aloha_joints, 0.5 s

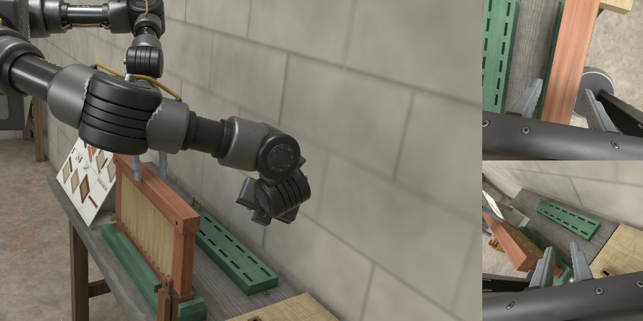R joints 84 59 -99 63 -51 54 -129, 586 -422 350, 18 80 -58, 87 -41 -28, 24. L joints 98 -7 -112 103 -53 -6 -58, 416 -99 294, 6 -25 -96, -97 -23 0, 60. Torso joints 920. Base. Camera 214 -1238 790, 34 87 -35, 94 -33 10
[1.704, -0.125, -1.949, 1.790, -0.933, -0.098, -1.013, 0.54, 1.459, 1.037, -1.721, 1.106, -0.889, 0.946, -2.244, 0.22, 0.920, 0.000, 0.000, 0.000]

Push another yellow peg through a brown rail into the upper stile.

[1.766, -0.003, -1.947, 1.811, -0.952, -0.064, -0.890, 0.54, 1.463, 1.038, -1.720, 1.109, -0.892, 0.944, -2.242, 0.22, 0.918, 0.000, 0.000, 0.000]
